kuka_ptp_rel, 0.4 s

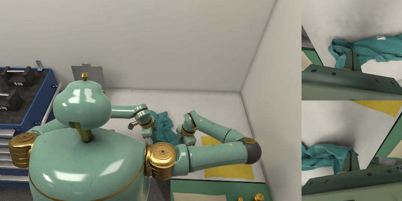R joints 92 81 -108 126 -118 81 -98, 327 -332 86, -9 16 -98, -88 -48 0, 2. L joints 73 -9 -88 81 -139 88 -32, 370 -189 83, -2 -31 -95, 100 -8 1, 1. Torso joints 327. Base. Camera -321 -246 1131, 67 7 -74, 10 -100 -1

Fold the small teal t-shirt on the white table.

R: GRIP(0.0)
L: PTP_REL {A1 3.91, A2 4.70, A3 -0.61, A4 8.50, A5 2.75, A6 4.09, A7 -2.50}
L: GRIP(0.0)
